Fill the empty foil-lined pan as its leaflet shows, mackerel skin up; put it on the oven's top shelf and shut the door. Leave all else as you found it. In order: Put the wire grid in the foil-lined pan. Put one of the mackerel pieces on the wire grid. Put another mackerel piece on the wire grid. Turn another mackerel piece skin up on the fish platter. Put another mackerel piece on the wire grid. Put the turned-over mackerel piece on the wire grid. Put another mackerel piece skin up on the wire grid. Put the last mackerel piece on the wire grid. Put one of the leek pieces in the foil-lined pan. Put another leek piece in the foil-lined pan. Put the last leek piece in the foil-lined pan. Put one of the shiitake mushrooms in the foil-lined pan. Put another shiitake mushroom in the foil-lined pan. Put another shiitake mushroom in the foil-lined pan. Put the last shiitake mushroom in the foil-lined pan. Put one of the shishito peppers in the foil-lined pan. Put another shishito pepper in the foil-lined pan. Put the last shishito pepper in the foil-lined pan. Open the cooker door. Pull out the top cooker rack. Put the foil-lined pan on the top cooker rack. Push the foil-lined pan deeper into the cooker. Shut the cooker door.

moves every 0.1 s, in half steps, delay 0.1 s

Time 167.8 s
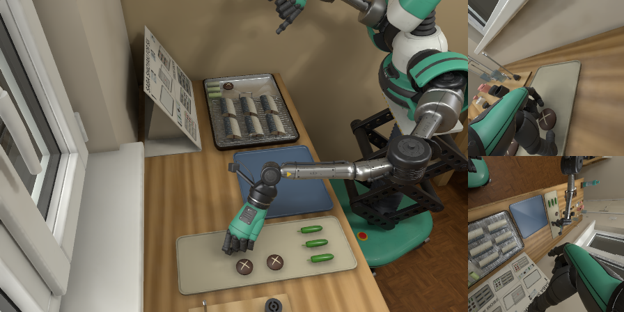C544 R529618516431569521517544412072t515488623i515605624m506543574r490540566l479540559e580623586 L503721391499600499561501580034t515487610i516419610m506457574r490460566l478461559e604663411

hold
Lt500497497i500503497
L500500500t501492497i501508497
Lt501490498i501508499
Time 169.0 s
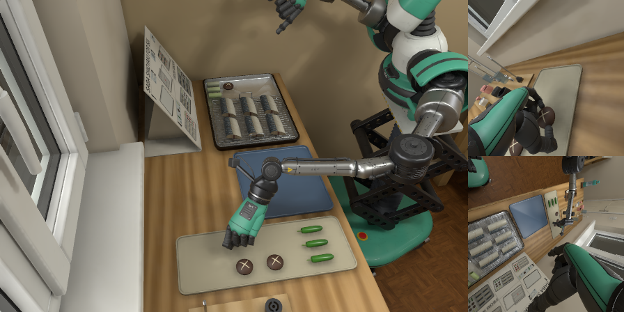C544 R529618516431569521517544412072t515488623i515605624m506543574r490540566l479540559e580623586 L503714391499600499561502579023t517479607i517427608m506456569r490460561l479460555e604661410

L503444587500520503500m500500497r500499497l500499498
L505474604500526503500t500494499i501506498m500500497l500499498
L505494615500528503500m500500497r500499498l500499498
L503500616500528503500e500498500
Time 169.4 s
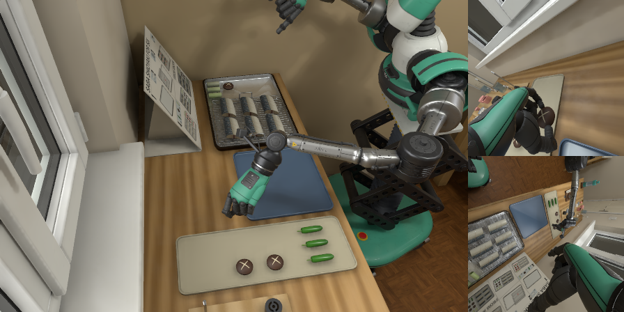C544 R530618516431569521517544412072t515488623i515605624m506543574r490540566l479540559e580623586 L504705409496600498572504570023t516479606i516427608m506456565r490459558l478459552e607658408

L504500618500528503500m500499499r500499499l500499499
L504498618500528503500
L504498618501528504500
L503498616501528504500r499499499
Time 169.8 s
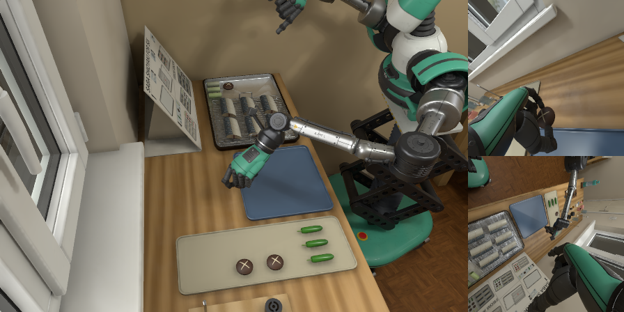C544 R530618516431569521517544412072t515488623i515605624m506543574r490540566l479540559e580623586 L504705433493600499584506555023t516479607i516427608m506455563r490458556l478458551e606658408

L503500616500528503500e478500517
L504500618500528503500e474498521
L506498616500528503500e471500524
L506500616500528503500e468506527
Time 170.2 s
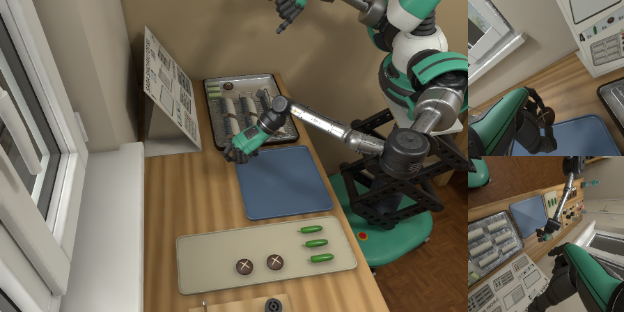C544 R530618516431569521517544412072t515488623i515605624m506543574r490540566l479540559e580623586 L505704457491600500592509537023t516479607i516427608m506455563r490458556l478458551e601659412

L503500616500528503500e466506531
L503498616501528504500e464504535
L505498615501528504500e464504538
L506500616500528503500e463504542
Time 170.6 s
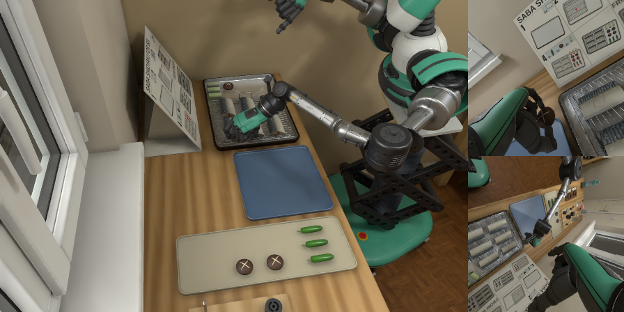C544 R529618516431569521517544412072t515488623i515605624m506543574r490540566l479540559e580623586 L506705477489599502597511521023t516479607i516427608m506455563r489458556l478458551e594660418

L503498616500528503500e462504548
L503498616501528504500e464504552
L505498615501528504500e465504554
L506498616500528506500e466504558
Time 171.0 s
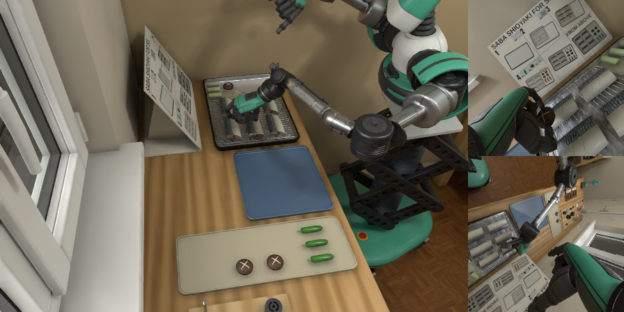C544 R529618516431569521517544412072t515488623i515605624m506543574r490540566l479540559e580623586 L507705504487599504599513499023t516479607i516427608m506455563r489458556l478458551e586660428

L505498615500528506500e467504562
L505498615501528504500e470504565
L506500614500528503500e471504569
L505500615501528504500e475502574
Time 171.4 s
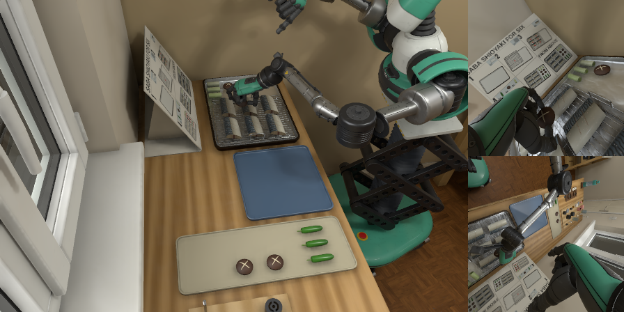C544 R530618516431569521517544412072t515488623i515605624m506543574r490540566l479540559e580623586 L507704525485599506597516481023t516479607i516427608m506455563r489458556l478458551e580661441

L505498615500528506500e478502577
L505498615500528506500e484502580
L505500615500528506500e486502583
L505498615501526504500
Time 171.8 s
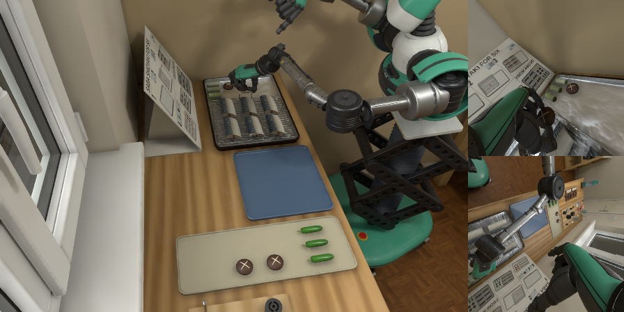C544 R530618516431569522517544412072t515488623i515605624m506543574r490540566l479540559e580623586 L508704551484598509590518460023t516479607i516427608m506455563r489458556l478458551e575661457

L505500615501526504500
L505502609501526504500
L503524584501520504500
L502542552501512504500
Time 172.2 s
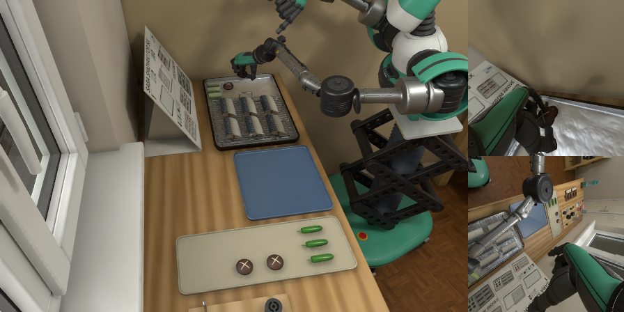C544 R529618516431569521517544412072t515488623i515605624m506543574r490540566l479540559e580623586 L509705574484598512581520444023t516479607i516427608m506455563r489458556l478458551e574662476

L500536521501506501500
L500514506501502501500
hold
hold
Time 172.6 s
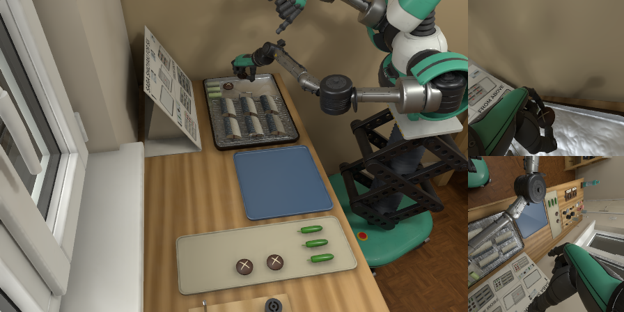C544 R529618516431569521517544412072t515488623i515605624m506543574r490540566l479540559e580623586 L510711579484598513578521441023t516479607i516427608m506455563r489458556l478458551e576665482

hold
hold
hold
hold
hold
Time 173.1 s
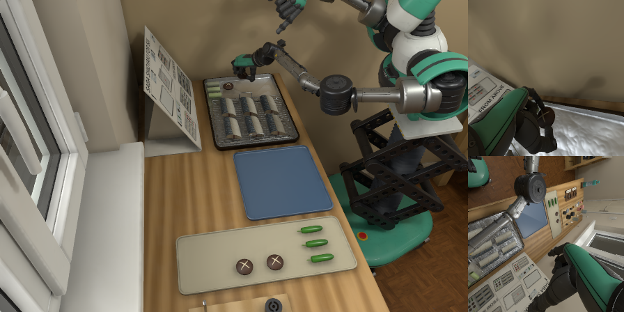C544 R529618516431569521517544412072t515488623i515605624m506543574r490540566l479540559e580623586 L510711579483598513578521441023t516479607i516427608m506455563r489458556l478458551e576665482

hold
L501518499e500502500
L503538500e503510503
L503542500
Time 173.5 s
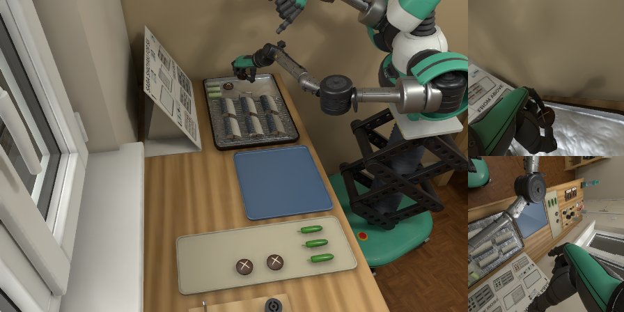C544 R530618516431569521517544412072t515488623i515605624m506543574r490540566l479540559e580623586 L510712579483598513578521441023t516479607i516427608m506455563r489458556l478458551e576665482

L501532501500502500500
L500526500
L501526499t500496499i501505499
L501516499t500499500i500502500
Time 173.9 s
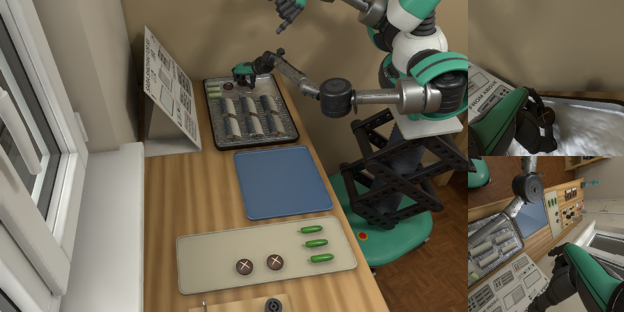C544 R529618516431569521517544412072t515488623i515605624m506543574r490540566l479540559e580623586 L510719579484598513578521441023t516479607i516427608m506455563r489458556l478458551e576668483

Lt500501500i500499500
Lt500502500i500498500
Li500498500
Lt499504500i499496499m500500502r500501501l500501501
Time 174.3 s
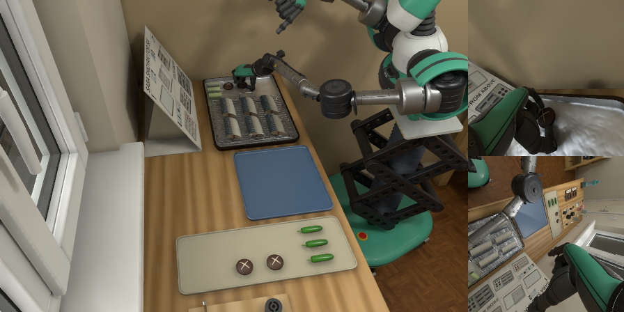C544 R530618516431569521517544412072t515488623i515605624m506543574r490540566l479540559e580623586 L510721579484598513578521441025t516481607i517425608m506455563r489458556l478458551e577670483

Lt499504501i499496500m500501506r501503503l500500503
Lm500502507r500501506l500501504
L501500501t500502501m500500506r500500505
Lm500500503
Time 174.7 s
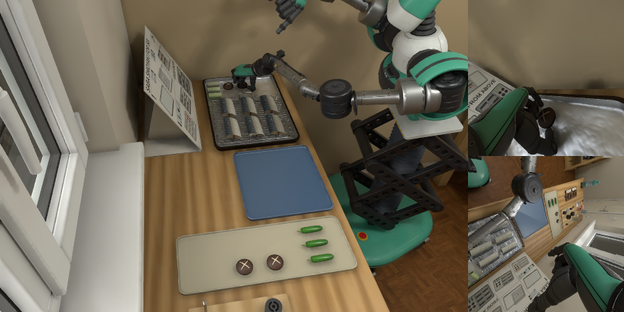C544 R530618516431569521517544412072t515488623i515605624m506543574r490540566l479540559e580623586 L510721579484598513578521441030t515484607i516421608m506457570r490460560l478459555e577669483

L500496500r500500502l501500502
L500472500m500500501r500500502
L500442497500498500500t500503502i499499502m500500501r500500502
L502418479500496500500t500502502m500500502r500500502l500501501
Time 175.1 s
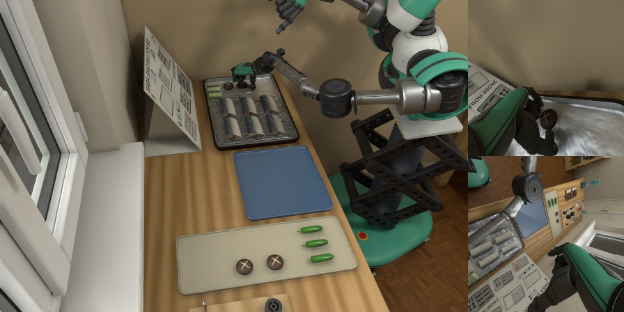C544 R529618516431569521517544412072t515488623i515605624m506543574r490540566l479540559e580623586 L510718579484598513578521441031t516485608i516421608m506457572r490459563l478459557e576669483

L505416455499490499500e487458450
L506442424500484497500i500500501r500500502l500501501e489468426
L507472401502478496500m500500501l500500501e494484411
L508494387502474496500e503496402
